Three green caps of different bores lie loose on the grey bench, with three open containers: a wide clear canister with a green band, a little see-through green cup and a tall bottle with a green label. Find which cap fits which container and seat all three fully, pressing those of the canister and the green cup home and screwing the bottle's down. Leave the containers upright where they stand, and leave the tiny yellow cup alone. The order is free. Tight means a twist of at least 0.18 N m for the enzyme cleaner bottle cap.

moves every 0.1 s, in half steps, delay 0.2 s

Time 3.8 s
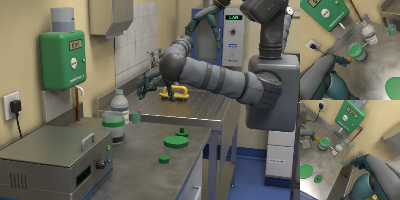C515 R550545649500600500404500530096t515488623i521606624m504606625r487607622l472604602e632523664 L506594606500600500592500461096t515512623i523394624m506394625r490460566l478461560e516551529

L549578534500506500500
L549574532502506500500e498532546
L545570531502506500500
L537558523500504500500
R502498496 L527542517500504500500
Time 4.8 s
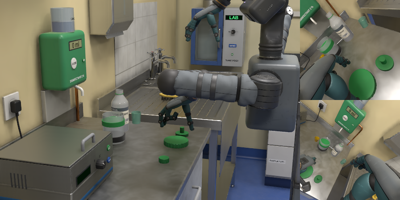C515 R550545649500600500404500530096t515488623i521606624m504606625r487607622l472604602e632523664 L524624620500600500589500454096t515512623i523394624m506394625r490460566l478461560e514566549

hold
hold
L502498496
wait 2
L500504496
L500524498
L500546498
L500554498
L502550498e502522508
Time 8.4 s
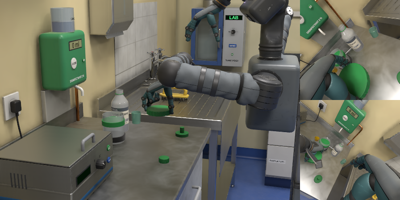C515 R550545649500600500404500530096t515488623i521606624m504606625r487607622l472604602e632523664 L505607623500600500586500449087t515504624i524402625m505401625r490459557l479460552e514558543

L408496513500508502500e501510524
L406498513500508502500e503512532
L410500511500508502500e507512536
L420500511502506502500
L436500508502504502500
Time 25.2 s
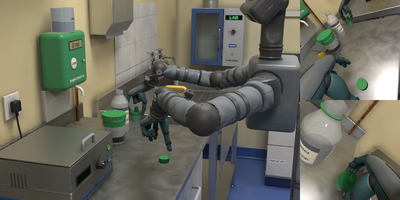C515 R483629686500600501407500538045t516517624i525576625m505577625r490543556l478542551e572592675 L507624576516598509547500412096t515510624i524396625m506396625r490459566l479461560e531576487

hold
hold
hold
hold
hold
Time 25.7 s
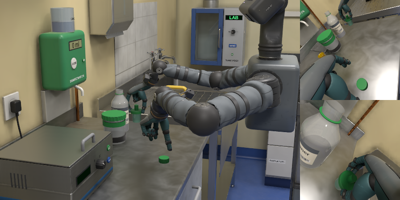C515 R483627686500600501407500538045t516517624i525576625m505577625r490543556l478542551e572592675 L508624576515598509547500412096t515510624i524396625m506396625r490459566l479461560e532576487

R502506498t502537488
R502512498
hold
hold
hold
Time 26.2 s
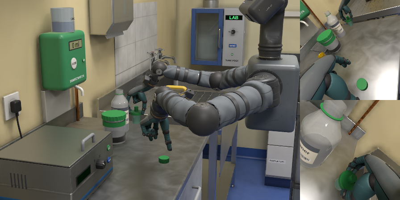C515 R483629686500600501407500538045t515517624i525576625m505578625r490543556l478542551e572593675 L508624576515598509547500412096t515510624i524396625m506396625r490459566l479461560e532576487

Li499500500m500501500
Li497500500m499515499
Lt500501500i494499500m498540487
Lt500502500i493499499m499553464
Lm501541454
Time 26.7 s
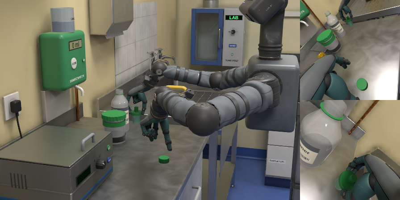C515 R483629686500600501407500538045t515517624i525576625m505578625r490543556l478542551e572593675 L508624576515598509547500412095t515510624i522396625m506406625r490459566l479461560e532576487

Li497498499m501518466
hold
Lm501501495
hold
Lm500500499
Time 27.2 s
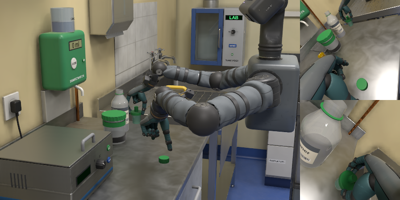C515 R483629686500600501407500538045t515517624i525576625m505578625r490543556l478542551e572593675 L508624576515598509547500412072t515512623i515395624m506456576r490459566l479461560e532576487

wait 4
Rt502519497i499491499m500490498 Lt500489502i500505502
R504498498t500501500i500499500m500499500 Lt500483502i500511502
R502496498t500499500i500501500m500501500 Lt500484501i500511501
R502492498500500502500t500499500i500502500m500502500 Lt500489500i500512500
R502472498496502504500t500499500i500502500m500502500 Lt500489500i500510500
R502454496488502506500t500499500i500502500m500502500 Lt500493500i500512500
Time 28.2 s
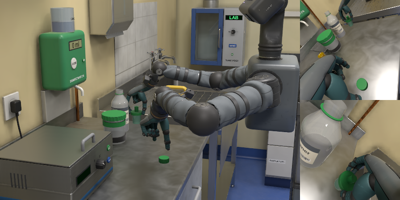C515 R483629686500600501407500538050t515514624i525578625m505579625r490543556l478542551e572593675 L507624576515598509547500412049t515495625i515406626m506456575r490459566l479461560e532576487

R498452492478504511500t500492499i500508500m500508500r500499504l500499503 Lt500494500i500511500
R496460490472506515500t500488500i499513500m501513500 Li500504500
R494468490469506517500t500485500i499516500m501516500r500498506l501498506 Lt500498500i500503500
R496478488467506517500t500485500i499515500m501517500r500500504l500499503 Lt500502500
R496484488466506515500t500486499i500513499m500513500r500501503l500500503 Lt501491499i501512499m500500498r500500499l500499499
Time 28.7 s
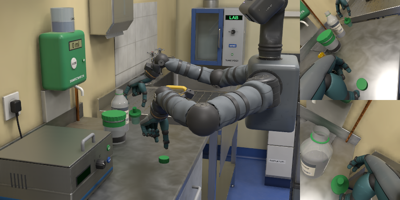C515 R481618684490598484409498541071t515504624i524590626m505591625r490542560l478541554e573590677 L508624576515598509547500412032t515486625i515421626m506456575r490459566l479461560e532576487

R496484488468506515500m500507500r500500502l500500502 Lt501498500i500501500m500500499r500500501l500499500
R494484488469506517500i500503499 Lt500499500m500500501
R494486488469506517500r500499501 Lm500500501
R496486486469506517500r500499501l501500501
R496486486467506517500r500499501
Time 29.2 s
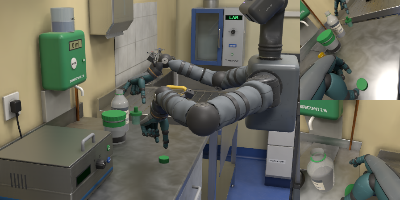C515 R479613680474586456412498547096t515488623i524605625m506606626r490541564l478540558e576593677 L508624576515598509547500412028t515483624i515424626m506456574r490459566l478460560e532576487

R496486486467506517500r500500501
R494488486469506517500r500500501l500499501
R496488488474504513500e496522486
R498490490480502511500
R500496492488502506500
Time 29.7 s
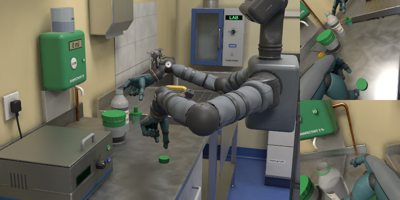C515 R476609676459564435415499553096t515488623i524604625m506606626r490540566l479539560e578598676 L508624576515598509547500412029t515483624i515423626m506456574r490459566l478460560e532576487

hold
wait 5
Ri499502499r500500501
Rr500496510l500500502
Ri498502499m499500500r498509538l501499522
Ri498503499m498500500r497543553l498520545
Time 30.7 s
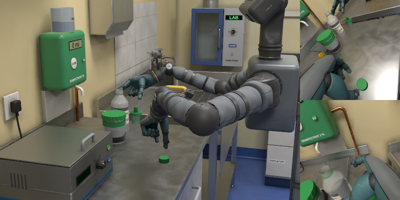C515 R475608675456557431416500554096t515488623i524604625m506606626r490540566l479539560e578601675 L508624576515598509547500412029t515483624i515423626m506456574r490459566l478460560e532576487

Rr497561542l492555541
Rr499551516l492560519
Rr501528500l496539498
Rr500513497l500517493
R502500498t500507502i500498501m500498500r500502498l501500500 L502502498
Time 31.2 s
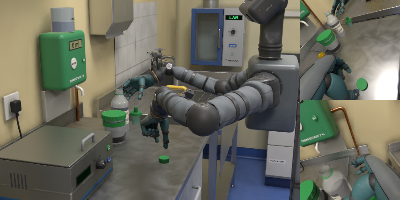C515 R475608675456557431416500554096t515488623i521606624m504606626r487594624l472586609e578601675 L508624576515598509547500412029t515483624i515423626m506456574r490459566l478460560e532576487

R494510486t500510502i500492502m500493500r500497499 L506520500
R485522470i500490501m500490500r500495500 L508544504
R477532457i500494500m500496500r500494500 L510554504e494512508
R472536451i500497500m500496500r500495500 L510550502
R477534455t500507501m500498500 L508540502
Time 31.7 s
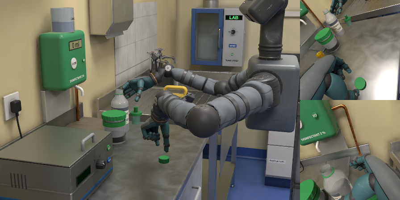C515 R473610672456557431416500554087t515497625i521598626m504599625r488601621l472597606e577602674 L508629577515598508547500412029t515483624i515423626m506456574r490459566l478460560e532578487

R483528463t500499500i500499500m500499500 L508530502
R487520472t500506501i500496500m500498500 L506516500
R491514480t501518500i500490501m500495500
R496508488t500497499i500502500m500499500 L502500500
Rt500492498
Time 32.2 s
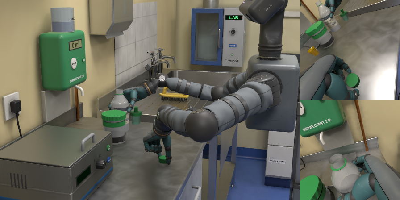C515 R467619661456557431416500554079t515500625i521594626m504596625r488596621l472597606e574606669 L510638577515598509547500412029t515483624i515423626m506456574r490459567l478460560e531580488

Rt499488498i500506499
Rt500495499m500501500
Rt500502500i500499500m500498500r500497500l500498501 Lt500497500i500502500
Rt500509500i500493500m500492500r500491500l500493503 Lt500491500i500508500
Rt500513500i500489500m500488500r500487500l500489503 Lt500488500i500512500
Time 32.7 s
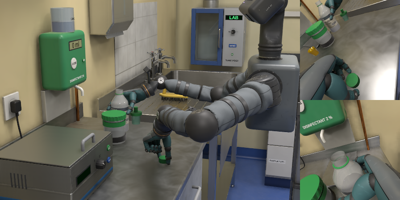C515 R466620660456557431416500554083t515498624i521596626m504595625r488596621l472597606e573606668 L510639578515598509547500412029t515483624i515423626m506456574r490459567l478460560e531580488

Rt500513500i500489500m500488500r500487500l500489502 Lt500495499i500505499r500500499
Rt500511500i500489500m500500499r500495500l500495500 Lt501489497i501511497m500500497r500500497l500500498
Rt500508500i500499500m500499499r500499500l500499500 Lt502480494i503519494
Rt501517499i500498500m500497499r500499500 Lt502478494i503521494m500500497r500500497l501500497
Rt501525497i500493499m500493499r500497500 Lt502478494i503522494m500500497r500500497
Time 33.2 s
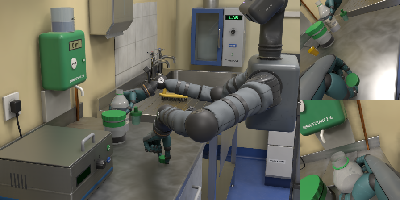C515 R466620660456557431416500554062t515507624i521583626m504585626r487585621l472584609e573606668 L510638577515598509547500412018t515476624i515430625m506456573r490459565l478460559e531580488

R504496498t500523498i500491500 L502496500m500500497l501499498
R510478498502498500500t500524497i500487499m500490499l500497500 L502474502m500500497r500500497l500500498
R520456497502494500500t500522497m500489499r501496500 L502444502500498500500m500500497l500500498
R548454492500488502500 L506418504498492500500m500500497r500500497l500500498
R578472485500482500500t501522497r501496500 L508402508498486500500
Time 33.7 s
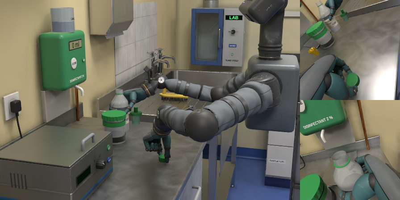C515 R467619660457558431415500553058t515512624i521584626m504586625r487586622l472583610e573606668 L510636578515598509547500412016t515475624i517431625m506456568r490459561l479460555e531580488

R591488475502478500500 L506394514500482500500m500500497r499499497l500499498
R591492465502476500500e559514518 L507394516500480500500
R587498453502476500500 L506394514500478500500e481456525
R580498443500478500500 L506394514500478500500t503478493m500499499r500499499l500499499e481446529
R576498435500478500500 L507396516500476500500
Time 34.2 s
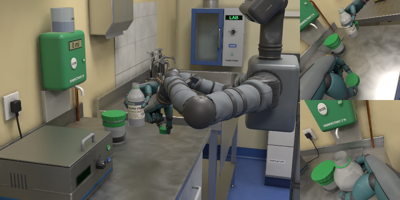C515 R486612654468559426408499539057t515512624i521583625m504585625r488585622l472581610e587607675 L511610580514599510558500419016t515475624i517431625m506456564r490459557l478459552e529571489

R574498430502478500500 L509400520500472500500
R568498426502478500500 L509416524500466500500
R561498422500478500500 L509436528500464500500t504479494r500499499
R549500416500478500500 L511456532502464500500
R539500411502476500500 L511470532502462500500
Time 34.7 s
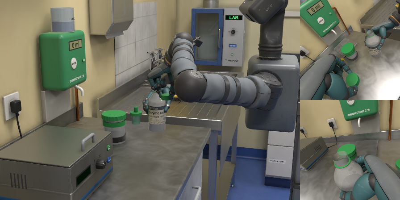C515 R507612637484561422402498519057t515512624i521583625m504585625r488585622l472581610e601608678 L512583586511599513578500437017t515474624i517430626m506455563r490458556l478458551e524556499

R529498413502478500500 L511480530500462500500
R520498423502482500500 L511488530500462500500
R512498444502486500500 L511494530500462500500
R507498462500490500500 L511498532500462500500e502464562
R503498482 L513498532502462500500
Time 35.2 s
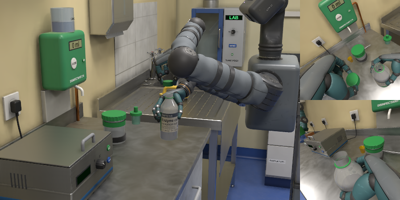C515 R517613614499562421400498500057t515512624i521583625m504585625r488585622l472581610e599611676 L514575595505599516595500468017t516474624i517431626m506455563r490457556l478458551e521544515

L513498532502464500500
L513500532500464500500e518462563
L511500532500464500500e526456563
L511498526500468502500e526464553
R502498498 L509500518500476500500e525472539
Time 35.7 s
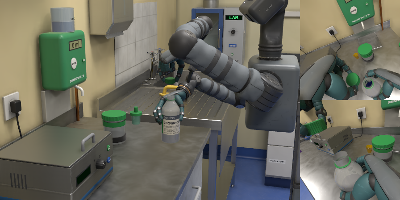C515 R517613609503562421400499495057t515512624i521583625m504585625r488585622l472581610e596612674 L517575604499599517600500503017t516474624i517431626m506455563r490457556l478458551e524534532

L504500508502486500500e517484521
L502498500
hold
hold
hold
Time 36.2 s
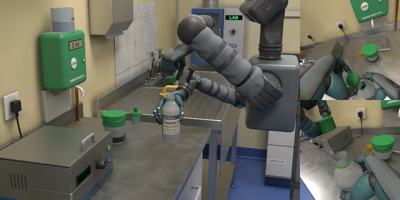C515 R518613609503561421400499495057t515512624i521583625m504585625r488585622l472581610e596612674 L518575609496598517598501522017t516474624i517431626m506455563r490457556l478458551e529527541

hold
hold
L502500496
hold
L502500496
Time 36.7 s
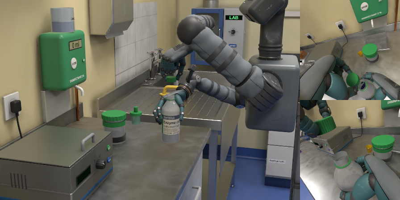C515 R518613609503561421400498495057t515512624i521583625m504585625r488585622l472581610e596612674 L518575609496598517598500522017t516474624i517431626m506455563r490457556l478458551e529527541

hold
hold
L502518498
L500536500
L500542504498500500500
L502540504
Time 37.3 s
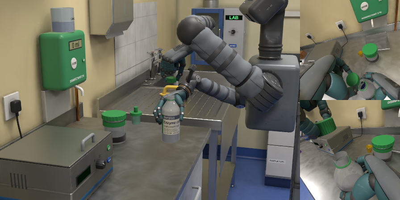C515 R518613609503561421400499495057t515512624i521583625m504585625r488585622l472581610e596612674 L518576609496598517598500522017t516474624i517431626m506455563r490457556l478458551e528528541

L502534500
Rt500522497i499489499m501491499r500496499 L502524498
L502518498
L502516498
L502514496
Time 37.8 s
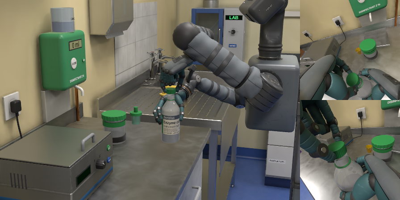C515 R518613609503561421400499495057t515512624i521583625m504585625r488585622l472581610e596612674 L518586610496599516598501522017t516474624i517431626m506455563r490457556l478458551e526532544

L502514496
hold
hold
hold
L502500498500512500500
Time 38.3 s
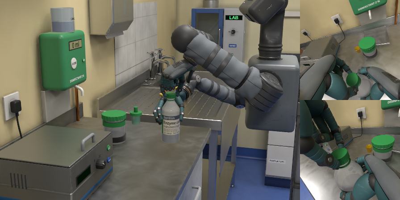C515 R518613609503562421400499495057t514512624i520583625m504585625r487585621l472581610e596612674 L518590610496599516598501522017t516474624i517431626m506455563r490457556l478458551e525533544

L500500496500524500500
L500500496500528500500
L500500496502528500500
L500500498502530500500e493508468
L500500498500532500500t500479494i502522493
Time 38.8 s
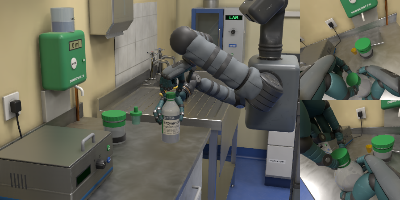C515 R518613609503561421400499495057t514512624i520583625m504585625r487585621l472581610e596612674 L518590610498599517600501508017t518475624i516431626m506455563r490457556l478458551e524534540

L500500496500532500500
L500502496500532500500
L500502496500532500500
L500500498500532500500
L502500498500534500500
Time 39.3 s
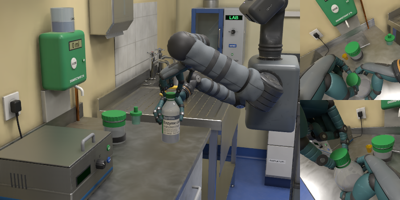C515 R518613609503561421400499495057t514512624i520583625m504585625r487585621l472581610e596612674 L517590610503599517598501478017t517475624i516431625m506455563r490457556l478458551e521537531

L502500498500536500500
L500500498500536498500
L500500498500534498500
L500502498502534500500e497516476
L500500498500536500500
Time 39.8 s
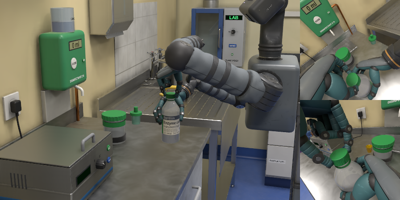C515 R518613609503561421400499495057t514512624i520583625m504585625r487585621l472581610e596612674 L517590610509599514585500448017t517475624i516431625m506455563r490457556l478458551e519543523

L500500498500538500500t499478494
L500502498500538500500
L502502500500538500500
L500500500500538500500
L500500498500538500500
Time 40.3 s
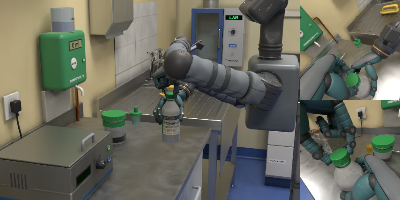C515 R518613609503562421400499496057t514512624i520583625m504585625r487585621l472581610e596612674 L517590610513598511563500422017t516475624i516431625m506455563r490457556l478458551e518548518

L502500498500538500500
L502500500500538502500
L502502500500538502500
L502502500500536500500
L502502500500536500500
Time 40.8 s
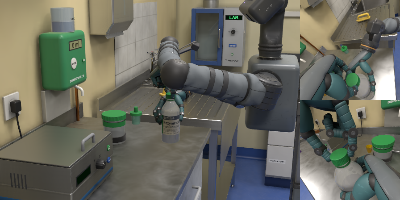C515 R517613609503562421400499495057t514512624i520583625m504585625r487585621l472581610e596612674 L517590610516598506532500405017t516475624i516431625m506455563r490457556l478458551e516554518

L502500500500538500500
L502500500500538500500
L502500498500536500500
L502500498500536502500
L502500500500536502500e495506534
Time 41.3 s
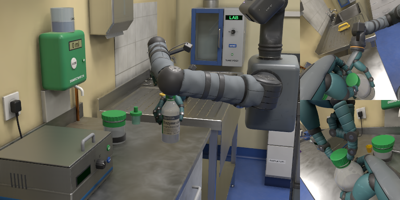C515 R517613609503562421400499495057t514512624i520583625m504585625r487585621l472581610e596612674 L517590611518598500497501400017t516475624i516431625m506455563r490457556l478458551e514560523

L502500500500534500500
L502500500500534500500
L502500500500534500500
L502500498500534502500
L502500498500532502500
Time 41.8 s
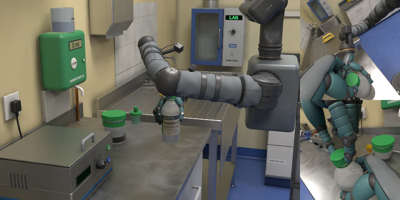C515 R517613609503562421400499496057t514512624i520583625m504585625r487585621l472581610e596612674 L517590611517598495464501407017t516475624i516431625m506455563r490457556l478458551e513562531

L504500498500530500500
L502500498500530500500
L502498500500530500500
L504498500500530500500e505490542
L504500498500530502500
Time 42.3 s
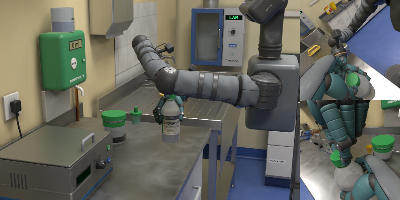C515 R517613609503562421400499495057t515512624i520583625m504585625r487585621l472581610e596612674 L517590611514599490438501422017t516475624i516431625m506455563r490457556l478458551e513563540

L504500498500526502500
L502498498500516500500
L502498496
hold
hold
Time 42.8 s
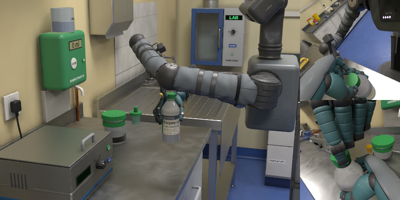C515 R518613609503561421400499495057t515512624i520583625m504585625r487585621l472581610e596612674 L517590612511598487421501439017t515475624i516431625m506455563r490457556l478458551e515562548

hold
hold
Lt500489497i501511497
L502498496500498502500t500501500i500501500
L502498496500488502500i500499500
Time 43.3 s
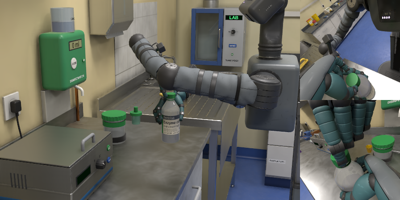C515 R517613609503561421400499495057t515512624i520583625m504585625r487585621l472581610e596612674 L517590611511598487421501439017t515475624i516431625m506455563r490457556l478458551e515562548

L502500496500478500500t500501500i500499500
Ri501489499r500496500 L502500496500472500500t500502500i500499500
L502500496500472500500t500503500i500498500
L502500496500472500500t500505500i500495500m500501504r500501504l501502502
R502498498502500502500 L502500496500470500500m500501506l500501502
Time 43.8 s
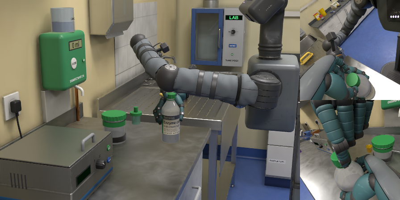C515 R518613609503561421400499495057t515512624i521583625m504585625r487585621l472581610e596612674 L517590611512599488430500428021t515477624i516428626m506455563r490457556l478458551e514562544

L502498496500470500500i499498500m500500506r500502507l500502505e499496468
L502498496500468500500i499501500m500500506r500501504l500500504
L502498496502468500500m500500505r500500504l500501502
L502500496500468500500i500501500m500500504r500500502l500500502
L502500496500468500500r500500502
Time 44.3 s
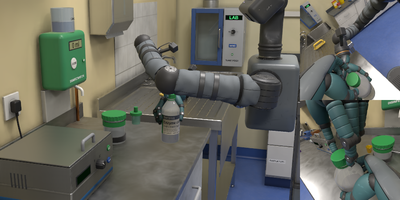C515 R517613609503562422400498495057t514512624i521582625m504585625r487585621l472581610e596612674 L517590611515598492454500411027t515482624i515424626m506456570r490459562l478460556e513562535

L502498496500466500500m500500501r500500502
L502498496500466500500l501500502
L504500496500466500500e505486474
L504500496500466500500r500501501
L502498496502464500500l500501501
